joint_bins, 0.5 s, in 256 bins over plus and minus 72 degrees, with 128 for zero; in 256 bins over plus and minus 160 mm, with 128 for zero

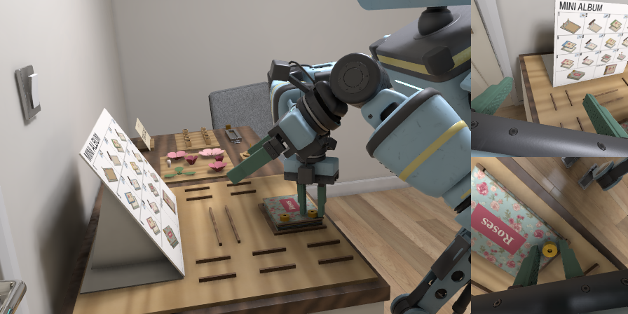R joints 113 7 -95 102 -95 86 -145, 400 42 47, 0 -1 -100, -87 50 0, 31. L joints 70 57 -15 123 -119 79 22, 557 310 257, 77 -27 -58, -34 -94 -1, 110. Torso joints 396. Base. Camera 604 1015 482, -4 -96 -29, -100 6 -7

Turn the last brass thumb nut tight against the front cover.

128 128 128 128 128 128 139 0 128 128 128 128 128 128 128 255 128 128 128 128
